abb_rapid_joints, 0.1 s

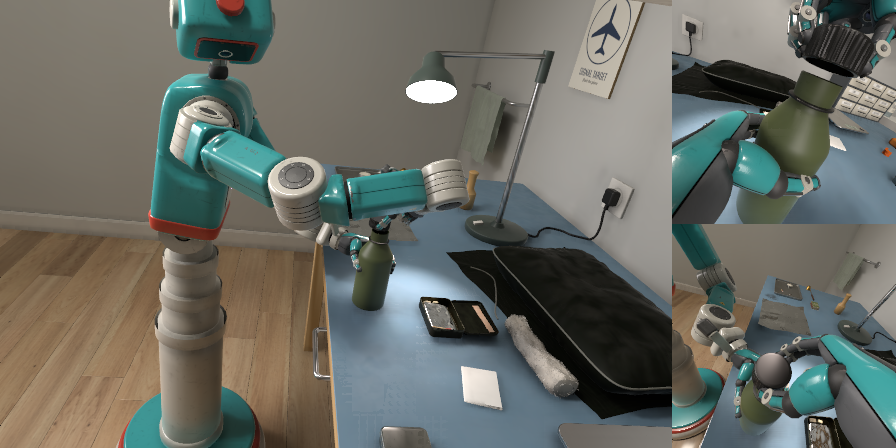R joints 83 45 -51 52 115 -111 -39, 365 -208 167, -53 22 -82, 38 92 0, 29, tips 9 12 82, 16 51 83, 4 51 83, -6 28 37, -14 27 34. L joints 43 -8 -72 79 -34 -39 145, 366 -212 80, 25 -94 -24, -97 -24 -6, 51, tips 11 0 82, 14 -61 83, 3 -61 83, -7 -62 80, -17 -61 71. Torso joints 261. Camera 202 -912 481, 11 90 -42, 99 -6 12
T_ROB_R: MoveAbsJ [83.1,45.2,-51.4,52.3,115.5,-110.6,-38.5], vmax, fine, tool0;
T_ROB_R: g_MoveTo 29.4;
T_ROB_R: Set_thumb [8.9,11.7,81.9];
T_ROB_R: Set_index [15.9,50.8,82.8];
T_ROB_R: Set_middle [4.3,51.2,82.5];
T_ROB_R: Set_ring [-6.3,28.5,37.2];
T_ROB_R: Set_little [-14.2,27.4,34.1];
T_ROB_L: MoveAbsJ [43.4,-7.9,-71.8,79.2,-34.0,-39.2,144.6], vmax, fine, tool0;
T_ROB_L: g_MoveTo 50.5;
T_ROB_L: Set_thumb [10.8,-0.5,81.9];
T_ROB_L: Set_index [14.4,-61.2,83.0];
T_ROB_L: Set_middle [3.4,-60.6,83.0];
T_ROB_L: Set_ring [-7.1,-62.0,80.0];
T_ROB_L: Set_little [-17.2,-61.1,71.2];
Set_torso [260.8];

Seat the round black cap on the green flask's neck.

T_ROB_R: MoveAbsJ [82.9,45.6,-51.1,53.3,114.9,-109.6,-39.3], vmax, fine, tool0;
T_ROB_R: g_MoveTo 14.4;
T_ROB_R: Set_thumb [10.9,26.8,78.8];
T_ROB_R: Set_index [14.1,37.9,79.9];
T_ROB_R: Set_middle [4.3,49.2,82.3];
T_ROB_R: Set_ring [-6.3,28.6,37.1];
T_ROB_R: Set_little [-14.0,27.5,34.1];
T_ROB_L: MoveAbsJ [43.2,-7.9,-71.8,78.8,-34.6,-39.0,145.0], vmax, fine, tool0;
T_ROB_L: g_MoveTo 35.5;
T_ROB_L: Set_thumb [11.4,-51.5,61.9];
T_ROB_L: Set_index [13.4,-34.3,80.8];
T_ROB_L: Set_middle [3.9,-46.0,80.8];
T_ROB_L: Set_ring [-7.6,-53.9,80.2];
T_ROB_L: Set_little [-17.9,-60.1,71.1];
